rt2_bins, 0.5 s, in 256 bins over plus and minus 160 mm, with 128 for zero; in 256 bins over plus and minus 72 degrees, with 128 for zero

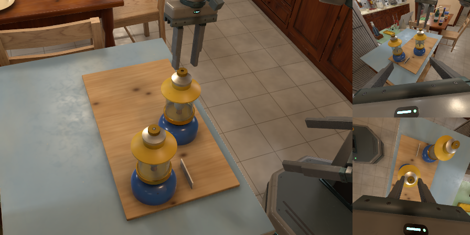R 679 -299 295, 13 11 -99, 99 -9 12, 46. L 612 69 302, 35 -79 -51, -89 -44 7, 128. Camera 1146 358 929, -39 -57 -73, -85 52 5

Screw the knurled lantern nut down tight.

0 130 126 127 119 137 158 163 128 128 128 128 128 128 0
